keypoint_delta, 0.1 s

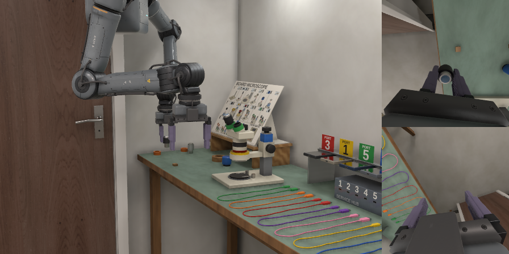R -5 281 1395, 0 100 0, -97 0 -23, 94. L -108 394 2092, 1 100 0, 99 0 17, 35. Base. Camera 528, 0 16 99, 100 0 0

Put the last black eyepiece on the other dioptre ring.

R500500500 L519476461466500492532500510 B500500500
